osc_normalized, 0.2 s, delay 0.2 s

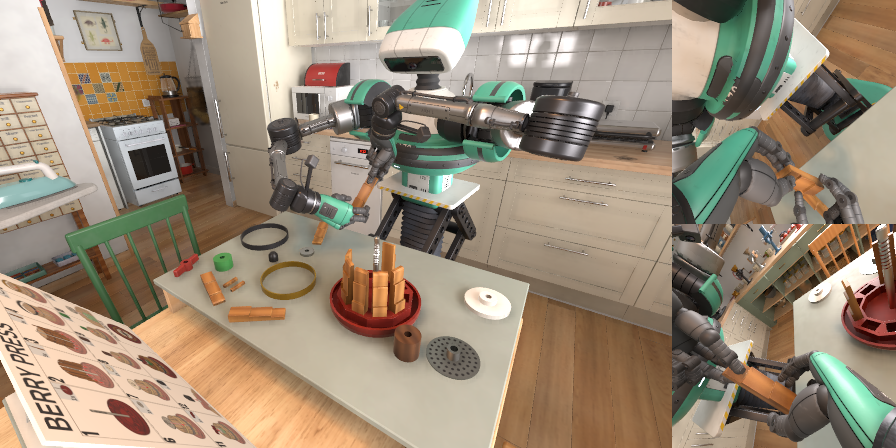R 297 -32 242, -94 -24 -26, -13 92 -37, 44, tips 15 17 125, 23 76 125, 6 76 125, -10 41 66, -21 40 59. L 254 -11 311, 32 -31 -89, 94 24 25, 4, tips 15 -35 124, 24 -54 125, 7 -54 125, -10 -41 57, -22 -41 52. Base. Camera 902 507 595, -62 -64 -45, -71 71 -3

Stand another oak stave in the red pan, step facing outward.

[0.195, 0.028, -0.009, -0.015, -0.145, -0.022, 0.07, 0.000, 0.000, 0.000, 0.000, 0.000, 0.000, 0.000, 0.000, 0.000, 0.000, 0.000, 0.000, 0.000, 0.000, 0.000, 0.008, 0.053, 0.001, -0.013, 0.015, 0.083, 1.00, 0.000, 0.000, 0.000, 0.000, 0.000, 0.000, 0.000, 0.000, 0.000, 0.000, 0.000, 0.000, 0.000, 0.000, 0.000, 0.000, 0.000, 0.000]
